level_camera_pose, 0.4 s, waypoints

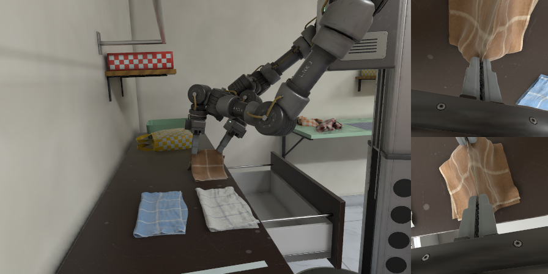R 45 267 1056, -57 82 -8, -13 0 99, 2. L -53 266 1043, -16 99 -2, 13 0 -99, 3. Base. Camera 1162, -1 20 98, 100 4 0
R511567514443582492487500599002 L487566511484599498513500401003 B500500500

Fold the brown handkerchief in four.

R511556517447584485471499596003 L487556510487599496529500404003
